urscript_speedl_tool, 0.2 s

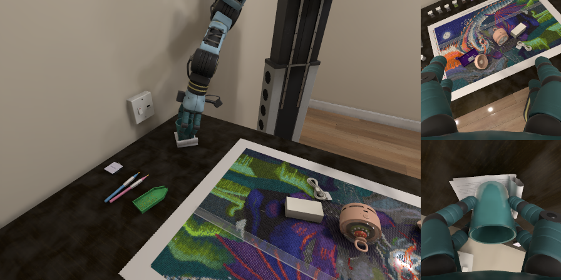R -88 395 624, -32 95 -7, 20 0 -98, 38, tips 19 -25 130, 19 29 131, -19 28 131, -19 -25 130. L 528 139 412, -56 67 -49, -56 13 82, 112, tips 19 66 131, 19 -66 131, -19 -66 131, -19 66 131. Camera 444, -1 58 82, 100 1 0

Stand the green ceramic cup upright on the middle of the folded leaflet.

speedl(in_tool([-0.003, -0.001, -0.005, 0.00, 0.00, 0.00]), a=5) # right
rq_move(199) # right
set_thumb([0.003, -0.060, 0.015]) # right
set_index([0.000, 0.104, 0.034]) # right
set_middle([0.000, 0.097, 0.032]) # right
set_ring([0.000, -0.096, 0.038]) # right
speedl(in_tool([0.000, 0.000, 0.000, 0.00, 0.00, 0.00]), a=5) # left
rq_move(0) # left
set_thumb([0.000, 0.000, 0.000]) # left
set_index([0.000, 0.000, 0.000]) # left
set_middle([0.000, 0.000, 0.000]) # left
set_ring([0.000, 0.000, 0.000]) # left
